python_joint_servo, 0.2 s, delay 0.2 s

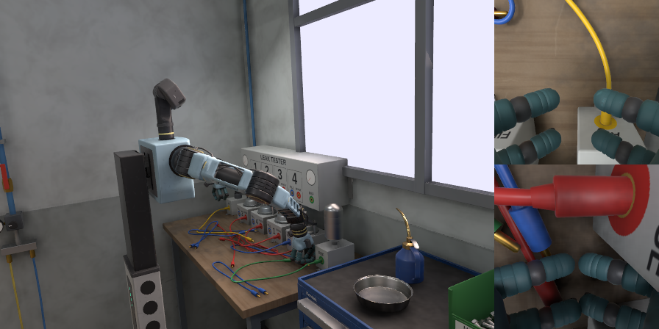R joints 67 53 -104 87 65 -49 46, 495 -299 -1, 20 -1 -98, 98 1 20, 2, tips 19 -9 109, 19 9 109, -19 9 109, -19 -4 103. L joints 53 76 -71 85 83 -73 -81, 442 479 101, 0 0 -100, 0 100 0, 23, tips 19 19 109, 19 -20 109, -19 -20 109, -19 20 109. Torso joints 826. Base. Camera -317 -1503 674, 42 89 -17, 89 -44 -7
right.servo_j([1.167, 0.929, -1.815, 1.521, 1.141, -0.858, 0.795])
right.gripper.move(0.002)
right.move_thumb(0.019, -0.009, 0.109)
right.move_index(0.019, 0.009, 0.109)
right.move_middle(-0.019, 0.009, 0.109)
right.move_ring(-0.019, -0.004, 0.103)
left.servo_j([0.928, 1.325, -1.233, 1.486, 1.445, -1.267, -1.421])
left.gripper.move(0.023)
left.move_thumb(0.019, 0.019, 0.109)
left.move_index(0.019, -0.020, 0.109)
left.move_middle(-0.019, -0.020, 0.109)
left.move_ring(-0.019, 0.020, 0.109)
torso.move(0.826)
base.move(0.000, 0.000, 0.000)

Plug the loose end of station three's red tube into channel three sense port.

right.servo_j([1.166, 1.035, -1.868, 1.686, 1.144, -0.902, 0.871])
right.gripper.move(0.003)
right.move_index(0.019, 0.010, 0.109)
right.move_ring(-0.019, -0.016, 0.115)
left.servo_j([0.930, 1.325, -1.232, 1.489, 1.444, -1.271, -1.418])
torso.move(0.825)
